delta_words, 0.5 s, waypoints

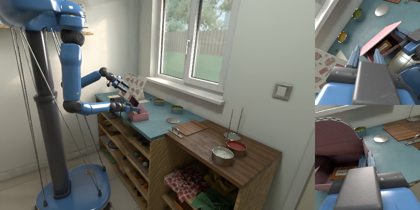R -126 492 1267, 87 22 43, 45 -2 -89, 7. L -240 356 1378, 77 62 16, -26 53 -81, 44. Base. Camera 1416, 2 33 94, 100 -5 0

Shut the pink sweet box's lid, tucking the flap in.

R down 1 tipaway 0 open 1 L right 48 up 20 near 17 tipaway 12 cw 12 tipleft 12 open 3 B500500500
